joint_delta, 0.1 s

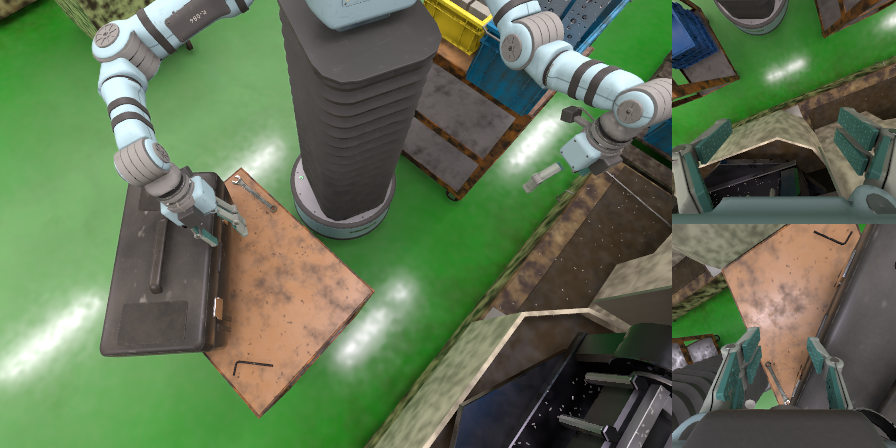R joints 2 75 92 87 -76 2, 377 -466 984, 29 22 -93, 0 -97 -23, 60. L joints 69 0 46 0 -115 0, 552 212 1037, 0 0 -100, 0 100 0, 120. Torso joints 402. Camera 683 -351 1670, -32 15 -94, 39 92 1

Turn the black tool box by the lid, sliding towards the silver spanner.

R569500402451490493500 L501500499500500500500
